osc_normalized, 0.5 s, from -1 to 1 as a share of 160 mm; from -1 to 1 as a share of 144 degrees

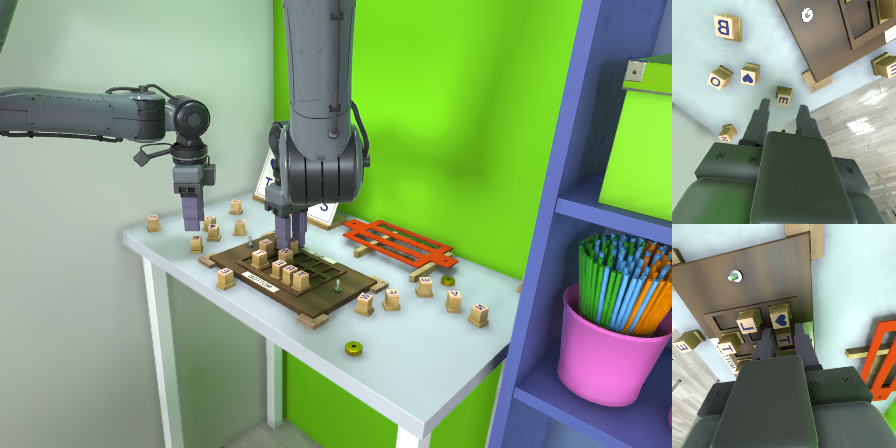R 340 63 43, 0 0 -100, 100 -6 0, 30. L 234 230 71, 0 0 -100, -73 -69 0, 40. Base. Camera -340 -587 495, 72 57 -40, 63 -77 4

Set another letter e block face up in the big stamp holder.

[-0.148, 0.015, 0.175, 0.000, 0.000, 0.003, 0.15, 0.000, 0.000, 0.000, 0.000, 0.000, 0.000, 0.15, 0.000, 0.000, 0.000]
